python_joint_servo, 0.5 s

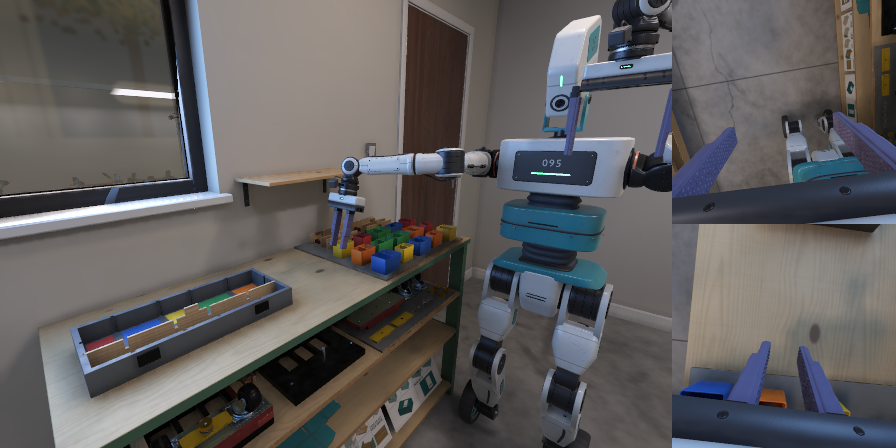R joints 94 -8 95 74 -82 -80 -66, 568 -484 106, 26 -1 -97, -2 -100 1, 36. L joints 152 23 -124 80 -36 100 -136, 413 150 413, 0 0 -100, 0 -100 0, 128. Torso joints 386. Base. Camera 1265 222 443, -67 -69 -26, -71 70 -2
right.servo_j([1.646, -0.140, 1.664, 1.286, -1.432, -1.397, -1.148])
right.gripper.move(0.036)
left.servo_j([2.658, 0.396, -2.158, 1.390, -0.627, 1.745, -2.371])
left.gripper.move(0.128)
torso.move(0.386)
base.move(0.000, 0.000, 0.000)

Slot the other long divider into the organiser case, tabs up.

right.servo_j([1.647, -0.141, 1.663, 1.289, -1.433, -1.399, -1.149])
left.servo_j([2.660, 0.398, -2.157, 1.392, -0.626, 1.745, -2.369])
base.move(-0.020, 0.000, -0.001)
